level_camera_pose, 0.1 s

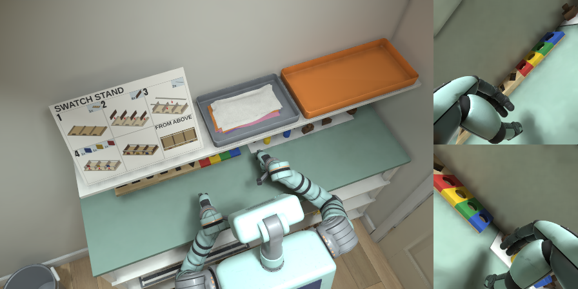R 126 1349 736, -7 98 18, -34 -19 92, 42, tips 13 12 104, 18 67 106, 4 66 105. L -98 1346 558, -9 97 23, 33 24 -91, 18, tips 13 -24 104, 18 -54 105, 3 -55 105. Base. Camera 1449, -3 85 53, 100 4 0
R532837434493598518466481592042t500500500i500500500m500500500 L475837390491597523533524409018t500500500i500500500m500500500 B500500500

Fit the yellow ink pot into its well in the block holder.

R535838443494598517466482592042 L475837390491597523533525409018
